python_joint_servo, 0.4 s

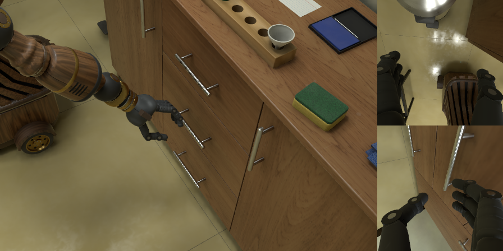R joints -48 62 89 -24 -22 74, 319 -674 137, 59 -39 -71, 80 19 57, 41, tips 0 -30 145, 23 29 146, 0 29 146, -23 29 146. L joints 6 0 109 0 -115 90, 459 237 231, 0 0 -100, 0 -100 0, 126, tips 0 76 145, 23 -74 147, 0 -74 147, -23 -74 147. Torso joints 530. Camera -82 -1356 1186, 34 50 -79, 85 -52 4
right.servo_j([-0.839, 1.080, 1.562, -0.421, -0.392, 1.283])
right.gripper.move(0.041)
right.move_thumb(0.000, -0.030, 0.145)
right.move_index(0.023, 0.029, 0.146)
right.move_middle(0.000, 0.029, 0.146)
right.move_ring(-0.023, 0.029, 0.146)
left.servo_j([0.096, 0.001, 1.908, 0.001, -2.005, 1.571])
left.gripper.move(0.126)
left.move_thumb(0.000, 0.076, 0.145)
left.move_index(0.023, -0.074, 0.147)
left.move_middle(0.000, -0.074, 0.147)
left.move_ring(-0.023, -0.074, 0.147)
torso.move(0.530)

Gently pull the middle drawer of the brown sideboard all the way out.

right.servo_j([-0.743, 1.011, 1.520, -0.305, -0.365, 1.085])
right.gripper.move(0.042)
